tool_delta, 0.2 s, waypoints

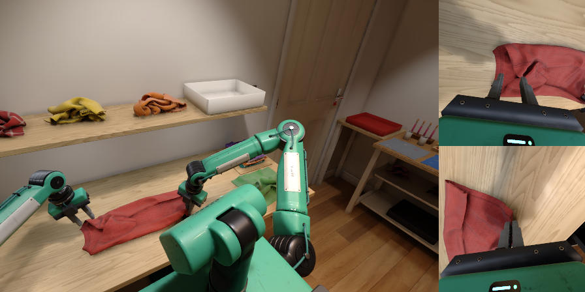R -82 704 663, -15 99 8, 87 17 -46, 4. L -451 673 561, 24 96 15, 81 -28 51, 34. Base. Camera 757, 3 51 86, 100 -7 0

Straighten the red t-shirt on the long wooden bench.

R500492498485501510502 L500500500500499500500 B500500500
